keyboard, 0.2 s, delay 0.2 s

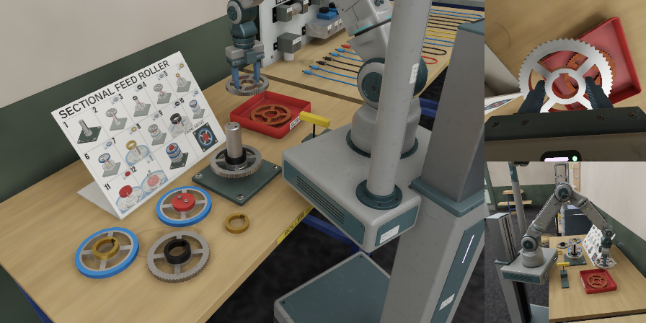R -24 547 1170, 0 100 0, 88 0 47, 61. Base. Camera 682, -4 59 80, 100 7 0

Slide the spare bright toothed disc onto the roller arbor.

> d2 r15 s44 e10 x10
